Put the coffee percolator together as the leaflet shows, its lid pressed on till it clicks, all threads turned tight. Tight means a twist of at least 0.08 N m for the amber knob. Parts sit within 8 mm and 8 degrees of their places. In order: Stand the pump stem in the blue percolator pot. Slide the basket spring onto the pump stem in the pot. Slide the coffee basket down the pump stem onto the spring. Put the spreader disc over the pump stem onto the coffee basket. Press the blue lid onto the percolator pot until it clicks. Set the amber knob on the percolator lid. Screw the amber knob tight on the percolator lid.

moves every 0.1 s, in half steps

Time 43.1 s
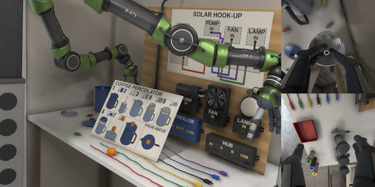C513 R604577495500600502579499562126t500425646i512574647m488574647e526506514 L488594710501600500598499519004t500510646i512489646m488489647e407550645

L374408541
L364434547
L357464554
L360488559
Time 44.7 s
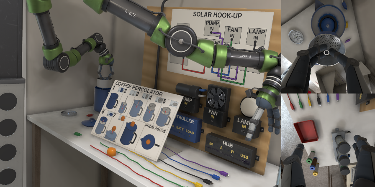C513 R604577496499600502579499562126t500425646i512574647m488574647e526507515 L453584724500600500598500518004t500510646i512489646m488489647e393553647

hold
hold
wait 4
L491504521
L486508542
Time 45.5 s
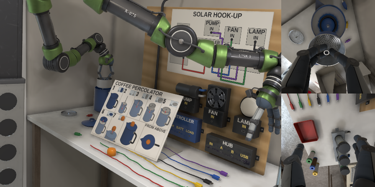C513 R604577495499600502579499562126t500425646i512574647m488574647e526507514 L453585725500600500598500518004t500510646i512489646m488489647e393553647

L480510564
L478510572
L480514564
L484516546
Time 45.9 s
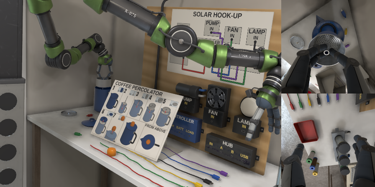C513 R604577496499600502579499562126t500425646i512574647m488574647e526507515 L450586735500600500598500519004t500510646i512489646m488489647e394550655

L489514525
hold
L495504504
L496502501
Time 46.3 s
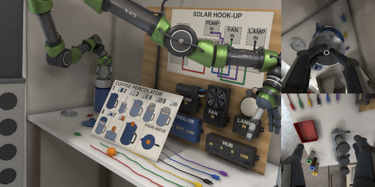C513 R604577496500600502579499562126t500425646i512574647m488574647e526507514 L449588738500600500598500519004t500510646i512489646m488489647e394549656

hold
hold
hold
L497506502
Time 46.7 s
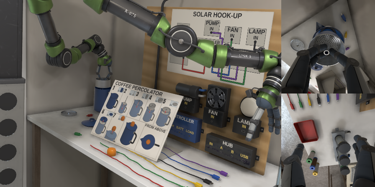C513 R604578495499600502579499562126t500425646i512574647m488574647e526507514 L449588738500600500598500518004t500510646i512489646m488489647e394549656

L497508502
L497512502
L496512501
L496512501
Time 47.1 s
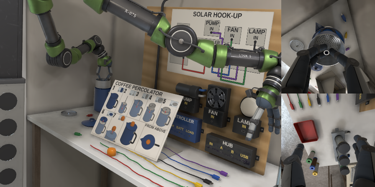C513 R604577496499600502579499562126t500425646i512574647m488574647e526507514 L449589738500600500598500518004t500510646i512489646m488489647e394549656

L496512501
hold
hold
hold
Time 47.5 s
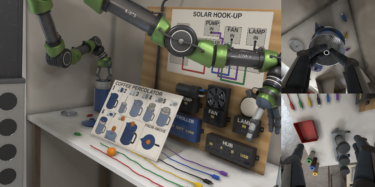C513 R604577495499600502579499562126t500425646i512574647m488574647e526507514 L449590738500600500598500519004t500510646i512489646m488489647e394549656

hold
L497522500
L497542500
L497562500
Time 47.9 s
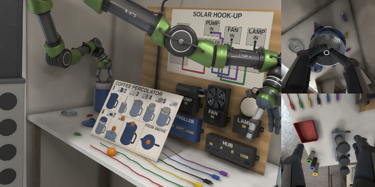C513 R604577496499600502579499562126t500425646i512574647m488574647e526507514 L450594738500600500598500518004t500510646i512489646m488489647e394549656

L497568500
L497564500
L497558500
L496546501
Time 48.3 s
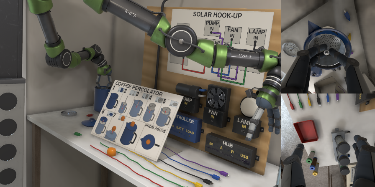C513 R604577496499600502579499562126t500425646i512574647m488574647e526507514 L450603738500600500598500518004t500510646i512489646m488489647e394550655

L496536501
L496522501
hold
hold
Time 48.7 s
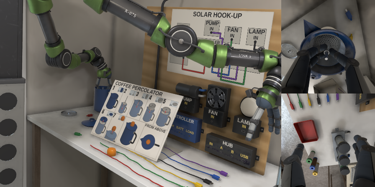C513 R604577495499600502579499562126t500425646i512574647m488574647e526507514 L450607738500600500598500518003t500510646i512489646m488489647e394550655

hold
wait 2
Lt500497499i500502500m500503499
Lt500499500i500501500m500501500
Lt500502500i500499500m500498500
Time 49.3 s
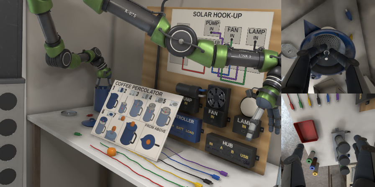C513 R604577495500600502579499562126t500425646i512574647m488574647e526507514 L450607738500600500598500519004t500511646i512489647m488489647e394549655

Lt500503500i500497500m500497500
Lt500504500i500496500m500496500
Lt500507500i500492500m500493500
Li500495500m500495500
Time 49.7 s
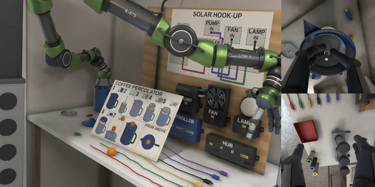C513 R604577496499600502579499562126t500425646i512574647m488574647e526507514 L450607738500600500598500519013t500515646i512485647m488485647e394550655

hold
hold
hold
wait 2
L497476502
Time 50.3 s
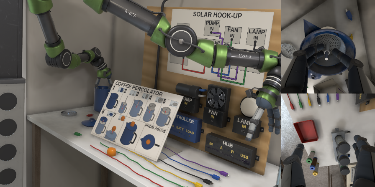C513 R604577495499600502579499562126t500425646i512574647m488574647e526507514 L450607738500600500598500518020t500519646i512482647m488482647e394550655

L496450501t500502500i500497500m500498500
L494422499
L489410491i500498500
L472404468500496500500
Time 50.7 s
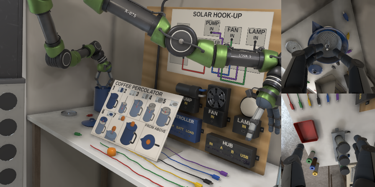C513 R604577496499600502579499562126t500425646i512574647m488574647e526507514 L449595737500600501598500519024t500521646i512480647m488480647e394550655

L451412439500492500500
L423452410498488501500
L398500393497488500500
L384550391497488500500
